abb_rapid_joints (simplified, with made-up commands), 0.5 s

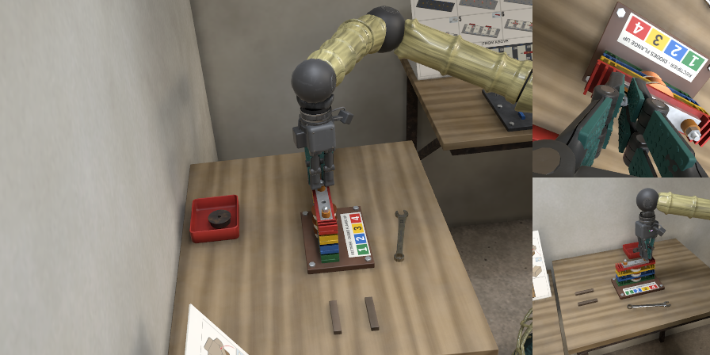R joints 113 43 86 98 -72 -99 -123, 740 -181 141, 0 0 -100, 2 100 0, 7. Torso joints 431. Camera 1057 947 951, -14 -82 -56, -96 24 -11
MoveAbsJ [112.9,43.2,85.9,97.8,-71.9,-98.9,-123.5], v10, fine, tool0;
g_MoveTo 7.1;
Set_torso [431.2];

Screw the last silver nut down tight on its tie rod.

MoveAbsJ [115.4,43.1,82.5,97.8,-70.5,-97.1,-86.0], v30, fine, tool0;
g_MoveTo 0.0;
